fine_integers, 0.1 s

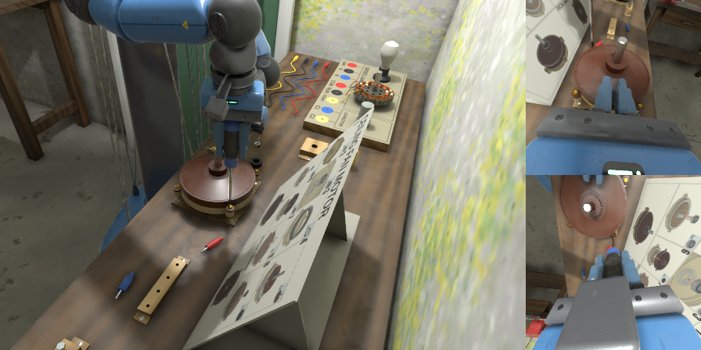R 497 43 994, 0 0 -100, 40 92 0, 30. L 371 86 883, 62 -61 -49, -70 -71 0, 13. Base. Camera 997 -141 1395, -68 34 -65, 39 92 8
49742,4315,99447,-6405,-30719,-21,3010,37100,8566,88286,22482,-9143,13072,1279,0,0,0

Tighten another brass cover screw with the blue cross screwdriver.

50009,4406,98820,-6672,-30661,-20,0,37029,8492,87882,22546,-9174,12940,1279,1,9,0
